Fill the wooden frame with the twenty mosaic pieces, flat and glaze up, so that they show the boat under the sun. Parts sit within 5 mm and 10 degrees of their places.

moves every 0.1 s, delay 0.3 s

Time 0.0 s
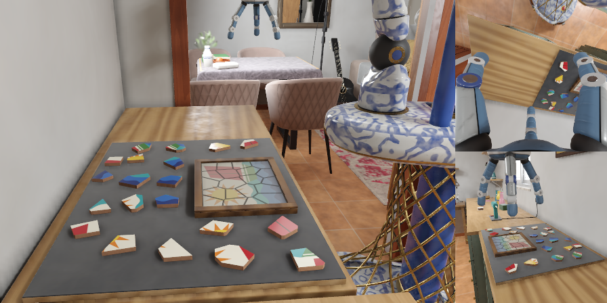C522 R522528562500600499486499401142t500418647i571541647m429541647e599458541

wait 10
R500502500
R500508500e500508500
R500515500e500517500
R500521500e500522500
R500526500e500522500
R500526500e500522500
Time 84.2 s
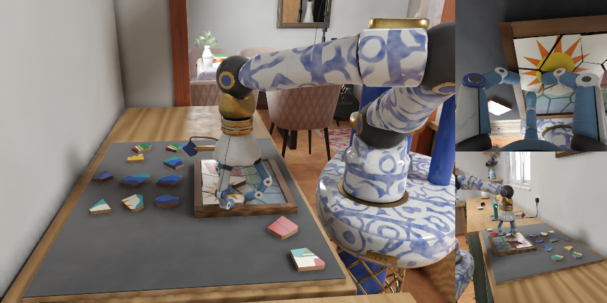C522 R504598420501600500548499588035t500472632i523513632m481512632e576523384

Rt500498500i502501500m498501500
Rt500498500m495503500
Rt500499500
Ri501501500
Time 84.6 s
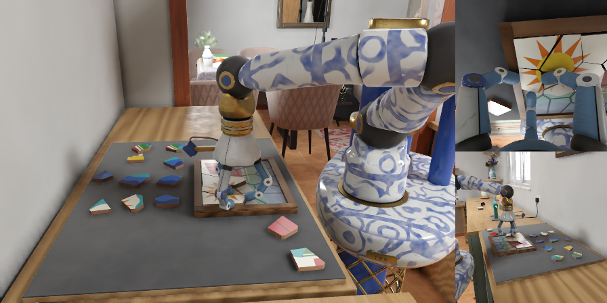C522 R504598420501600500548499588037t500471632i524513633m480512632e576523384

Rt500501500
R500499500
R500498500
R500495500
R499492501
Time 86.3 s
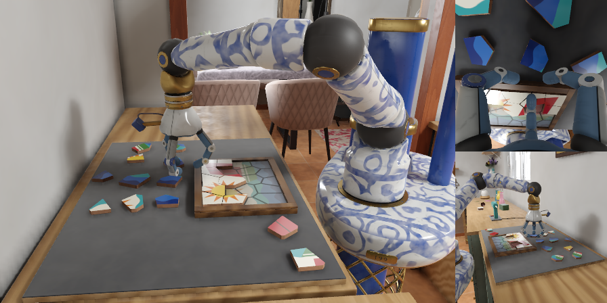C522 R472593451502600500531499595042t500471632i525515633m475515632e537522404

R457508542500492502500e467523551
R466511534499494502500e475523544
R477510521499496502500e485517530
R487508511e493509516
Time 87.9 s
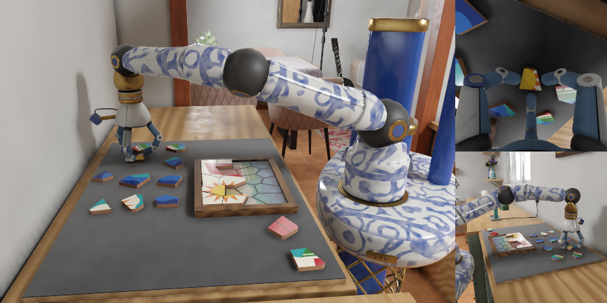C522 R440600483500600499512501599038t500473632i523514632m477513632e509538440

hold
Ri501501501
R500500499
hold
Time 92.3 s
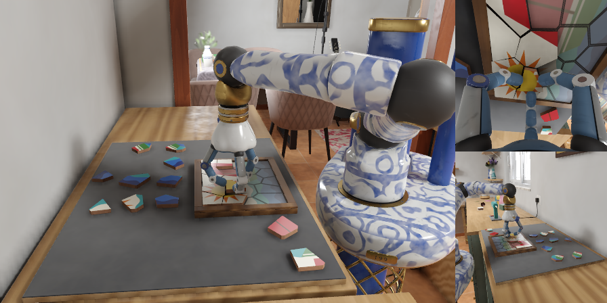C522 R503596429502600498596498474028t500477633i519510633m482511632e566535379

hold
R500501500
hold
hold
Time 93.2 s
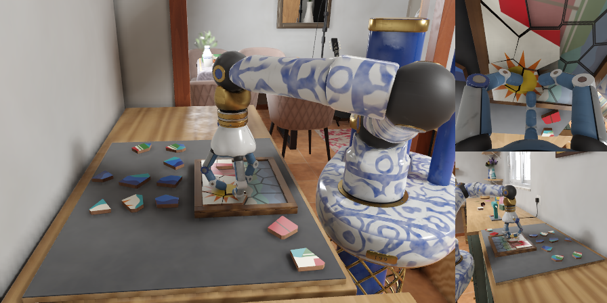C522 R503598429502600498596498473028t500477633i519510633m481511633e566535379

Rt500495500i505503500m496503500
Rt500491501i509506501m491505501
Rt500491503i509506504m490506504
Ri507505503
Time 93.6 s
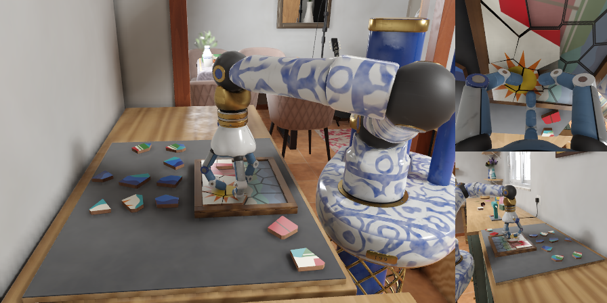C522 R503597429502600498596498473031t500476633i520511633m480511633e566535379

Rt500495502
R500501500t500496502m496503503
R500501500t500496501m495503502
R500500500
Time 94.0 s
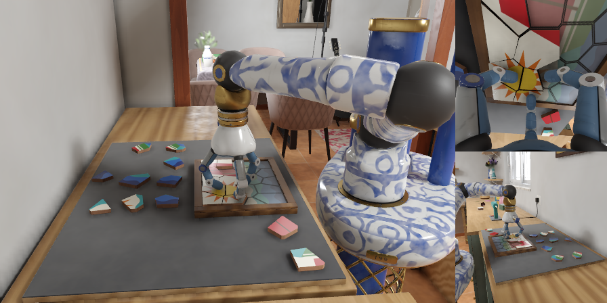C522 R503597429501600498596498473049t500468634i529517636m473516635e566535379

R500497500m495503502
R500493499m495503502
R503491497500495500500t500501500m499501500
R506490493500487500500t500501501m502499499
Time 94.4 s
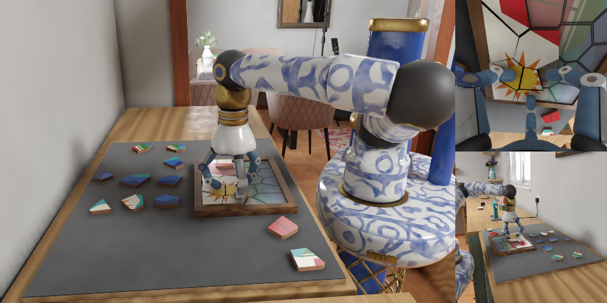C522 R503596429502600498596498473055t500464635i530518636m469518636e566535379

R511492485500476500500t500501501e521492499
R516496478500465500500e530491499
R520499473500457500500e536488501
R521499472499454500500e538486504
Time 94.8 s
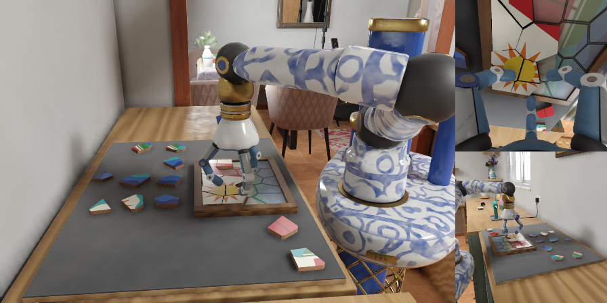C522 R505593427501600498599498486055t500465636i530518636m468518636e569533380

R521500472500452500500
R521500471500452500500
R521501471500453500500
R520502472500455500500e533488512
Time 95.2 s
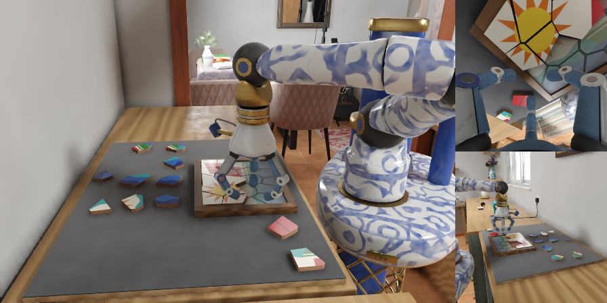C522 R514593414502600499583499556054t500465636i530518636m469518636e588527381

R518504476500460501500e527491511
R515506481499468501500e520493509
R510507488499479500500
R505505493500489500500
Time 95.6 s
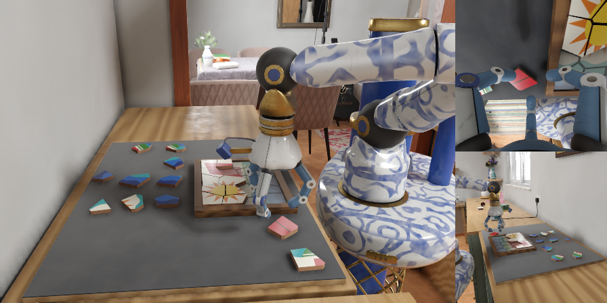C522 R523594402501600500531500595054t500465636i530518636m469518636e602522386

R502503497500495500500
hold
hold
hold
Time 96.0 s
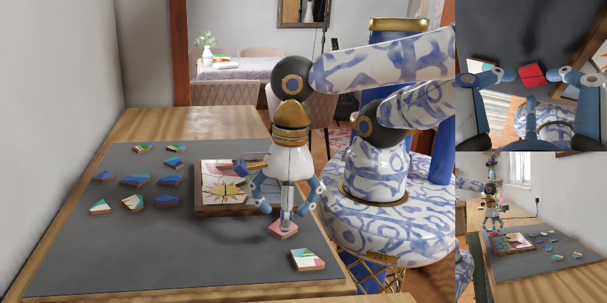C522 R526596399500600500510500599054t500465636i530518636m469518636e605520387

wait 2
R500502500
R500504500
R500504500
R499504500
R500504500
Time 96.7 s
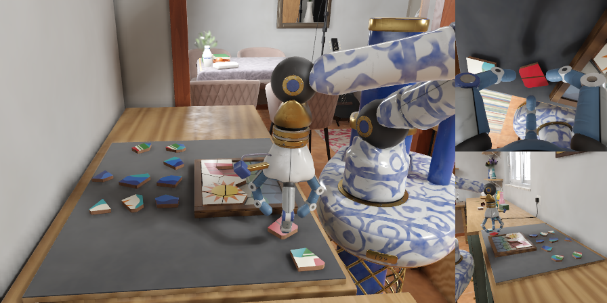C522 R526597399500600500510500599054t500465636i530518636m469518636e605521387

R500504500
R500504500
R500505500
R500505500
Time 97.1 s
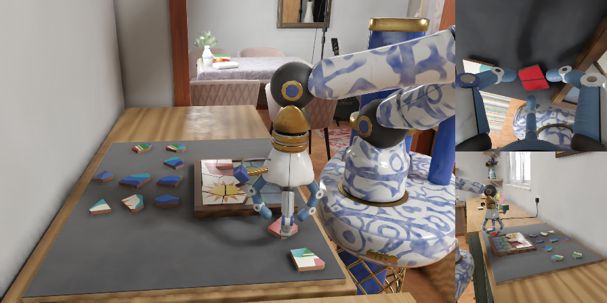C522 R525598399500600500510500599054t500465636i530518636m469518636e605521387

R500504500500501500500
R500504500
R500503500
R500502500
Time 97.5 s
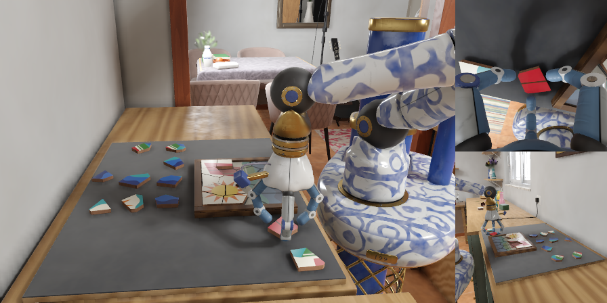C522 R526601398500600500511500599054t500465636i530518636m469518636e604522386

hold
hold
Rt500501500i499499499m501499499
Rt500505497i496497497m505497497
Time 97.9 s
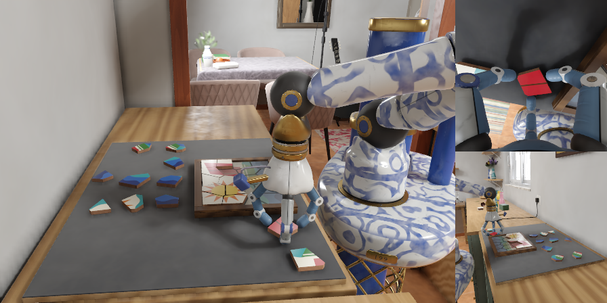C522 R526602398500600500511500599054t500465636i530518636m469518636e604522386

hold
Rt500504497i496498498
Ri497498499m503498499
Rt500498502i499500500m500500499
Rt500500501i497498498m503498498
Rt500503500i494497497m506497497
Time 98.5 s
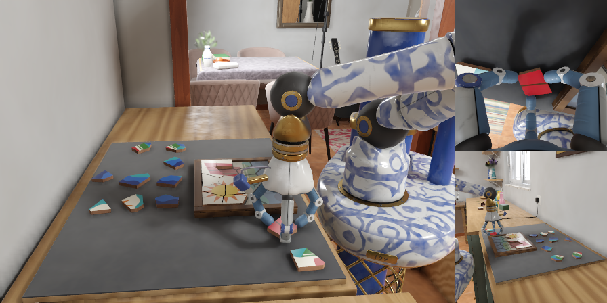C522 R526602398500600500511500599046t500469633i527515633m473516634e604522386

Rt500505499i493496497
R500496500t500503499i495497498
R500491500t500503497
R499485502500498500500
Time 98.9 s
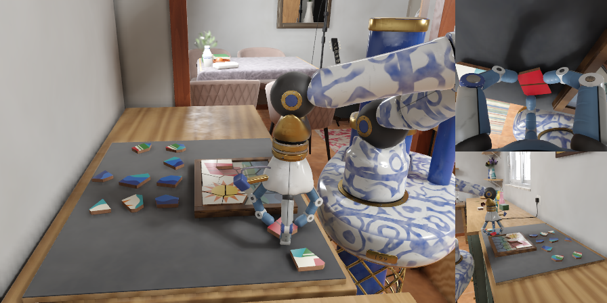C522 R526602398500600500511500599044t500469634i525514632m475515632e604522386

R497481506500497500500t500504497m505497498
R493484517500491500500i494497497m506496497
R487490531500483500500t500505498i494496497
R481495545500475499500
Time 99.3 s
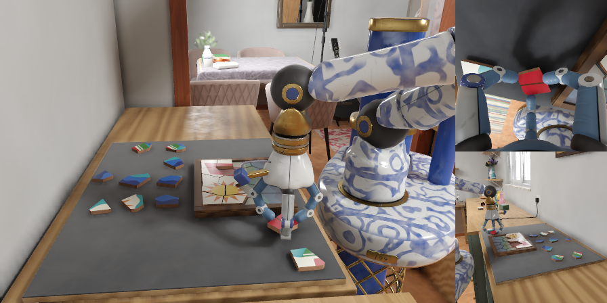C522 R525597399500600499509501600043t500469633i525514632m475515632e605519388

R477498555501469499500e461470522
R475499560501466500500e457470529
R475499560501466500500e457470536
R475500560501466501500e458473540
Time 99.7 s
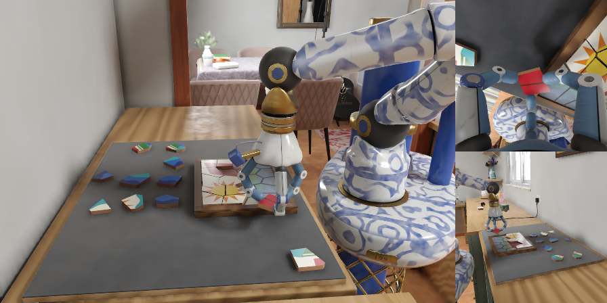C522 R520593411500600499487501599043t500469633i525515632m475514632e597511393

R475501558501467501500
R478502551501471501500
R482503541501477501500
R488504527501484501500
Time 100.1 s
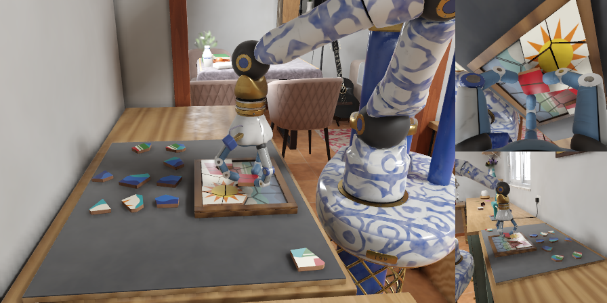C522 R509594439501600498436502577043t500469633i525515632m475514632e574496412

R493503515501491500500
R497501506
Ri494495496m507495496
hold
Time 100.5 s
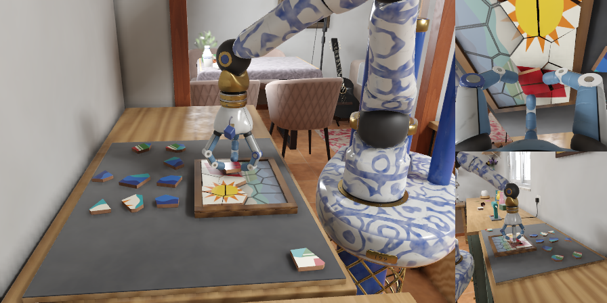C522 R502595454500600498416501555043t500469633i525515632m475514632e565493422

R500500500
hold
hold
R500500500500499501500
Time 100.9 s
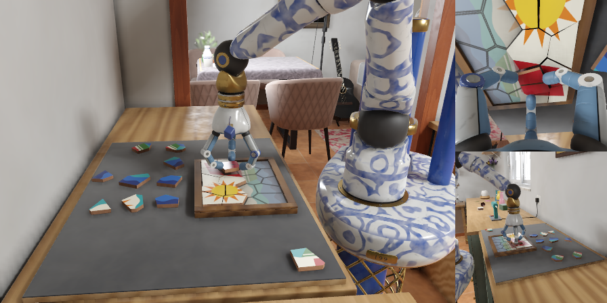C522 R502595455500600499416501554043t500469633i525514632m475514632e565494422

R500501500502498504500
R500501500503497507500
R500502500502498506500
R500504500501499503500
R499505500501499501500
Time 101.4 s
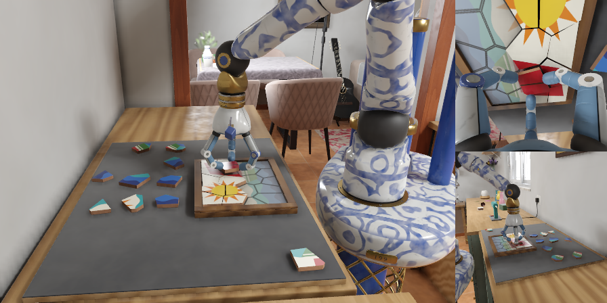C522 R502595455498600500415498553043t500469633i525514632m475514632e566493422

R500505500
R500503500
R500501500
hold
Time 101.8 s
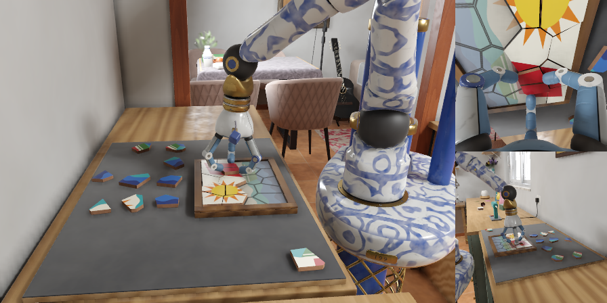C522 R502597455492600502414492550043t500469633i525514632m475514632e569492423

hold
R500499500t500502499i497497498m504498498
R500498500t500501500i499500500m501500500
R500497500t500499501i501501500m499501500
R500496500i502501500m498501500
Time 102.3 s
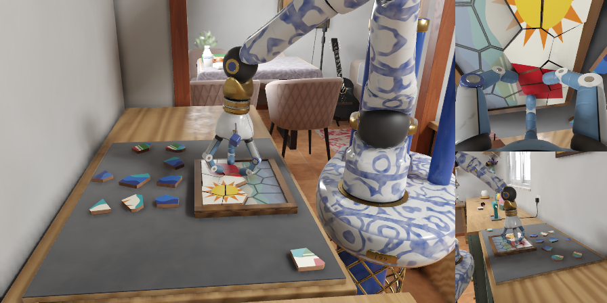C522 R502598455492600502414492550043t500469633i525514632m475514632e568492422

R500493500t500497503i503501500m497501500
R498490499500499500500t500498502i504502503m496502503
R489489494500495500500t500499500
R478489488501489499500
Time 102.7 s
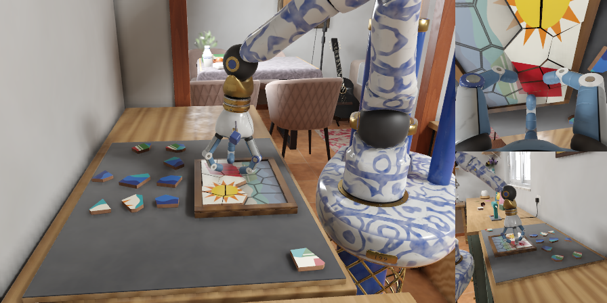C522 R502596455492600503414492550046t500467634i526515632m474515632e570492423

R463493479501480498500e475510492
R450498472501473498500e462517488
R441501467501469498500e455523488
R437501465500467498500e452527491
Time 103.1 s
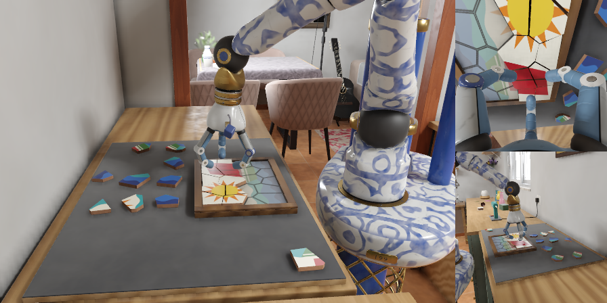C522 R493592450493600502407493535052t500466634i529517635m470517635e565494421

R436501465500466498500
R436502465500466498500
R437504465499467498500
R439507467499468498500
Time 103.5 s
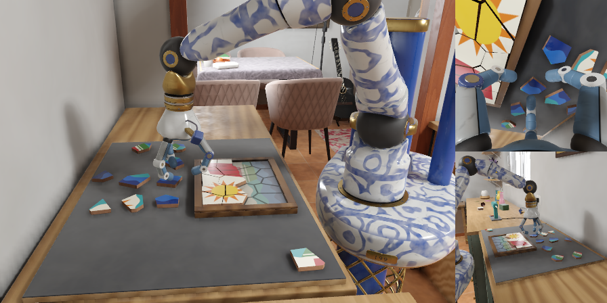C522 R467592436497600502401497489052t500466634i529517635m470517635e545505417

R449510473499473499500
R461513478498479499500
R476511486498487500500
R488508493499493501500
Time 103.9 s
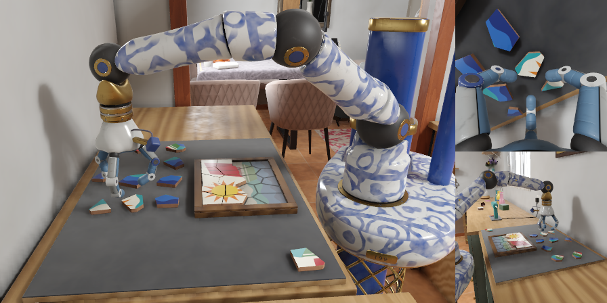C522 R442594423501600501416501446052t500466634i529517635m470517635e523525420

R496504497
hold
R499500500499500500500
hold
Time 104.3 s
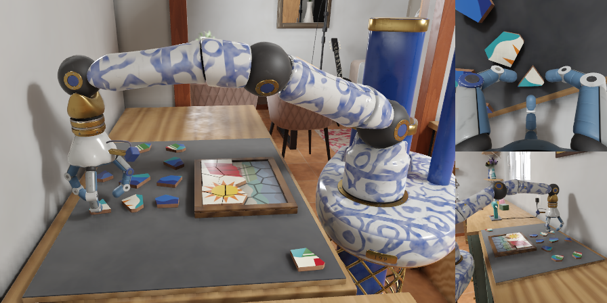C522 R436597419501600501423501436052t500466634i529517635m470517635e516533423

hold
hold
Rt500506498i496498497m504498497
R500501500
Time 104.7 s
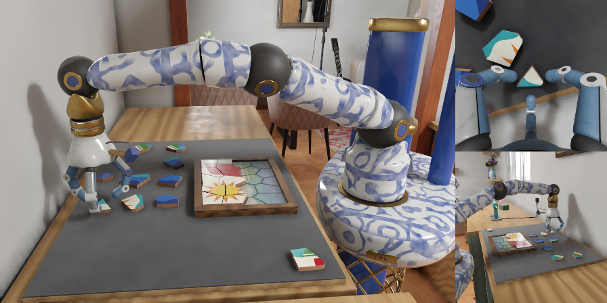C522 R435598419501600500423501436052t500466634i529517635m470517635e516534423

Rm504498498
R500501500t500501499i497498499m503498499
R500501500i496497500m504497500
R500502500m504498500
R500502500t500503500
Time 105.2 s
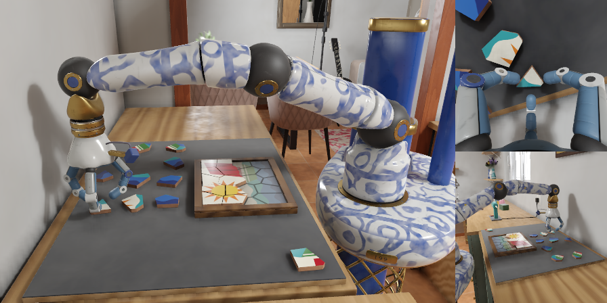C522 R435598419501600500423501436042t500472632i526515633m474515633e516534423

R499503500i499500499m501500499
R499503499t500505499i496498498m504498498
R500504499t500499501i499500500m501500500
R501504500t500501500i497498499m503498499
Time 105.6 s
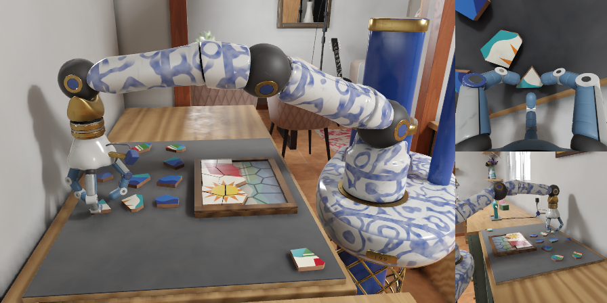C522 R435599419501600500423501436035t500474632i522512633m478513632e516534423

R500504500t500500501i501501501m499501501
R500502500
R500501500m498501501
hold
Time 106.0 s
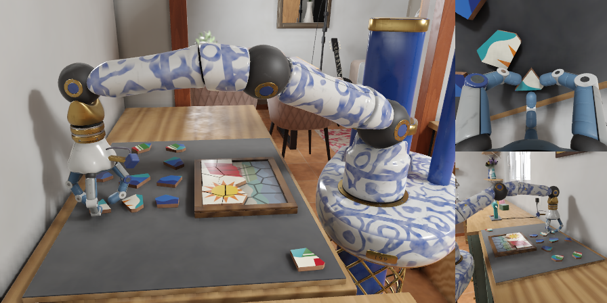C522 R435601419501600500423501436031t500475632i520511632m480512632e516535423

hold
Rt500505500i496498500m504497500
hold
Rt500505500
Rt500504500i496497500m504498500
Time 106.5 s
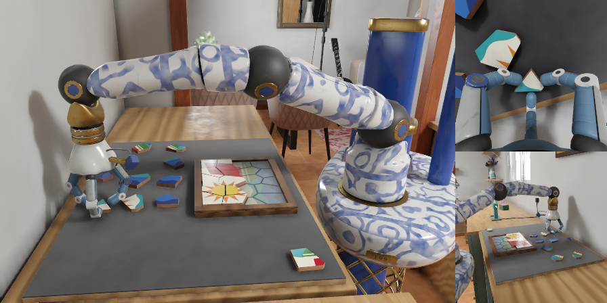C522 R435601419501600500423501436032t500476633i521512632m479512632e516535423

Rt500499500i499499500m501500500
Rt500501498i497498498m503498498
Ri496497497m505497497
Rt500504498i495497497
R500498500
R500493500t500503499
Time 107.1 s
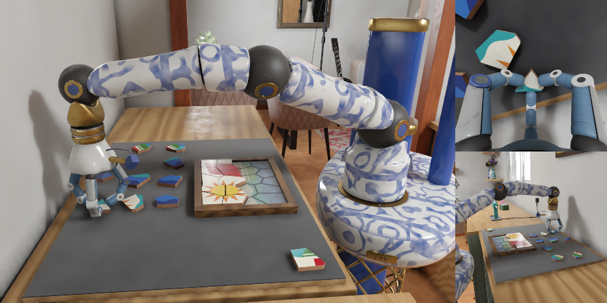C522 R435601419501600500423501436024t500480632i518510632m483510632e516535423

R502487500500502500500t500504498i495497497m505497497
R506483501500504500500i494497497m506497497
R516484501500512500500t500505497i493496496m507496496e516480489
R531489501500524500500e530468479
R547493501500536500500e543460475
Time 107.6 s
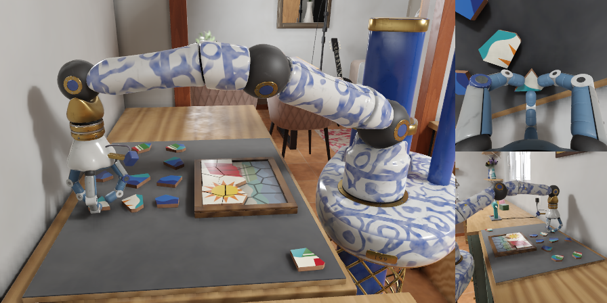C522 R436597419501600500422501437024t500480633i517510632m483510632e517532423

R560496502499546500500e552458476
R566498502499551499500
R568499502500552499500
R568499503500553498500
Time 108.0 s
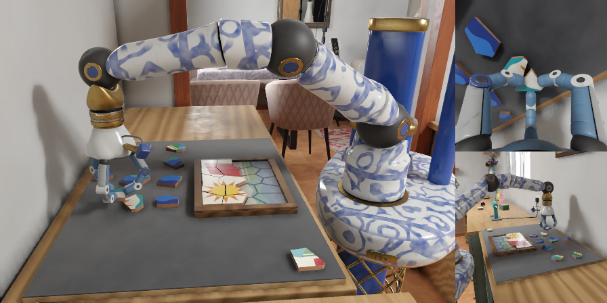C522 R447594419500600499406500465024t500480633i517510632m483509632e528521416

R568499503499553498500e558477490
R568499502499553498500e558482491
R566500501499551498500e558487492
R559502502500546498500e553494492
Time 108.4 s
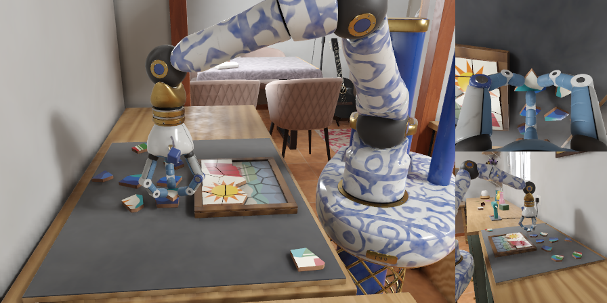C522 R476593420499600497408500539024t500480633i517510632m483509632e553505410

R548504502500538498500e543502490
R534504501500527498500
R519502500500515498500
R508501500500507498500
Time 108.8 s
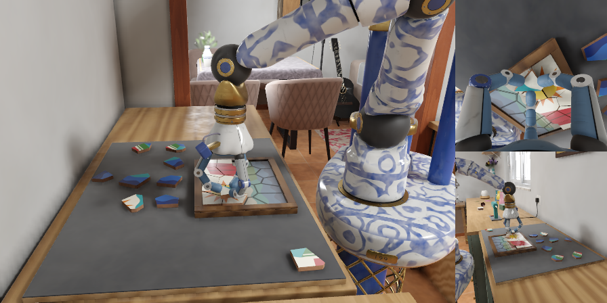C522 R503594421498600495457504590024t500480633i517510632m482509632e577499407

R502501500
hold
hold
hold
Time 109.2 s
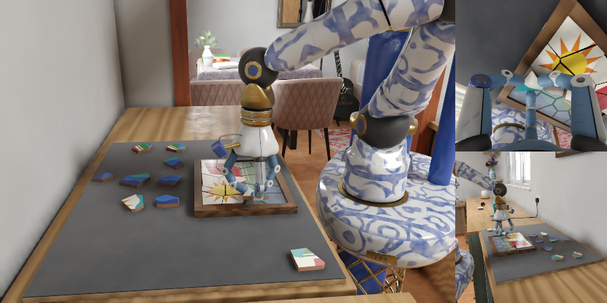C522 R513595421499600495484505599024t500480633i517510632m482509632e586500404

hold
R500500500501499500500
R500500500502497500500
R500501499502496500500
R500503499
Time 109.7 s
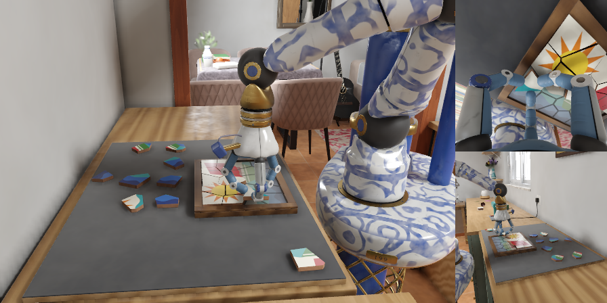C522 R513595421499600495484505599024t500480633i517510632m482509632e586500404

R500504500500499500500i494495496m508496495
R501504500
R501503500
R500502500
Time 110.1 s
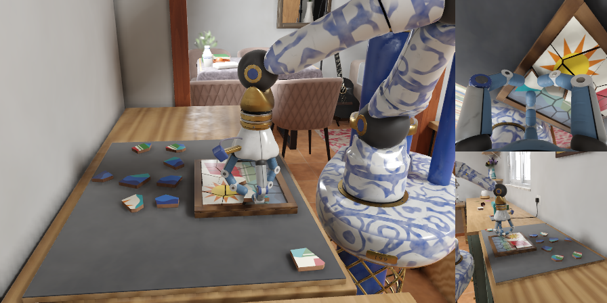C522 R513596421499600497480503598024t500480633i517510632m482509632e586501404

hold
hold
hold
Rt500503499i497497498m504498498
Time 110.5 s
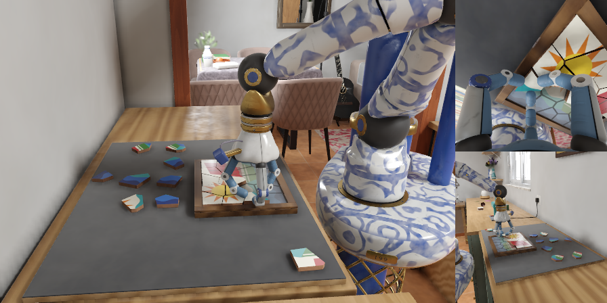C522 R513598421500600497479503598024t500480633i517510632m483509632e585501404

Rt500501500i499500500m501500500
Rt500499500i501501500m499501500
Rt500498500i502501500m498501500
Rt500497500i503501500m497501500
Rt500493500i507504500m494504500
Rt500491500i508505500m492505500
